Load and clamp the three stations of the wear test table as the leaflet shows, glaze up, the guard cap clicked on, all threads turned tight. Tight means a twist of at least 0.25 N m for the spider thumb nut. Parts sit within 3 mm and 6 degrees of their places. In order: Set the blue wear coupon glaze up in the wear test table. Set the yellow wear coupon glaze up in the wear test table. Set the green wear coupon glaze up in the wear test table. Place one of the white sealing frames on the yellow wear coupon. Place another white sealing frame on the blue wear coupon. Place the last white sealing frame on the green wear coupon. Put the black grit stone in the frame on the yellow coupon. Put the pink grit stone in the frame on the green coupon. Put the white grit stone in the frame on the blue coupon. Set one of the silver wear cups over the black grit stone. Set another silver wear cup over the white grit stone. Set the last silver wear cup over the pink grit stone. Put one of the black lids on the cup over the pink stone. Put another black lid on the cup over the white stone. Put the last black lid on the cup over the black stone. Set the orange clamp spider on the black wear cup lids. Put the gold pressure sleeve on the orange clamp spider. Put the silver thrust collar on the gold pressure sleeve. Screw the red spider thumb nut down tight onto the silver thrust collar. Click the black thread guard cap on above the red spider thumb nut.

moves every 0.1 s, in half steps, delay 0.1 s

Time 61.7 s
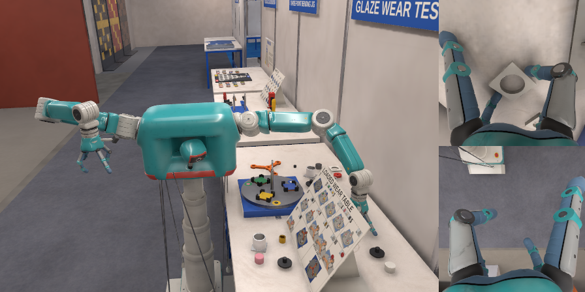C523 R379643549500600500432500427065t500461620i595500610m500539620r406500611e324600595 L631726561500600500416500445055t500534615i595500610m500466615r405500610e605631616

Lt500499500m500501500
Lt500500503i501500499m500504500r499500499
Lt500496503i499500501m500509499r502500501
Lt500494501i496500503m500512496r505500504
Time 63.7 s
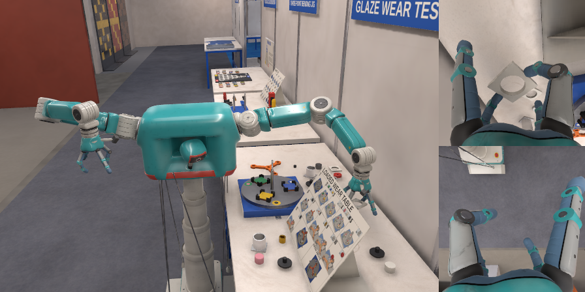C523 R379643549500600500432500427065t500461620i595500610m500539620r406500611e324600595 L630701561500600500416500445051t500533615i581500620m500469612r425500622e604619623

hold
B499500501
B493500510
Li501500499m500509498 B482500527
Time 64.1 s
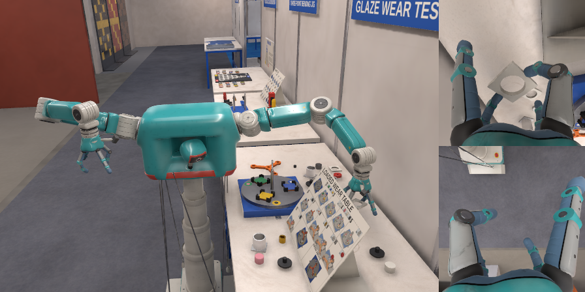C523 R379643549500600500432500427065t500461620i595500610m500539620r406500611e324600595 L631701562499600500416500445051t500533615i581500620m500469612r425500622e604620623

L502494511 B471499544
R499494512 B464500554
R501496506 L500496507i498500501 B460502561
L500500497 B461502565
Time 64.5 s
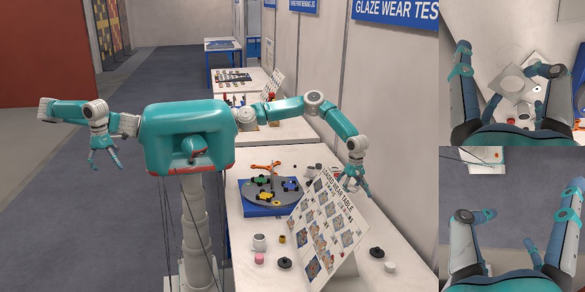C523 R387643555500600500441500419065t500461620i595500610m500539620r406500611e327600593 L636701597500600500423499436051t500533615i581500619m500468613r425500622e603619650

R503498497 B467502563
B477504550
R499500496 B488505535
L501500493
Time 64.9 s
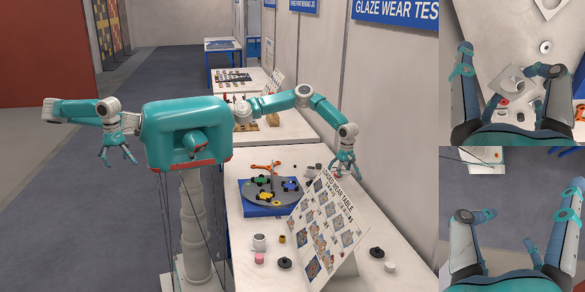C523 R397643559500600499451500413065t500461620i595500610m500539620r406500611e332600590 L638701631500600499432499427051t500532614i579500620m500468613r425500622e598619682

R500500497
R494498503 L497496497501500499500
Rr497500497
hold
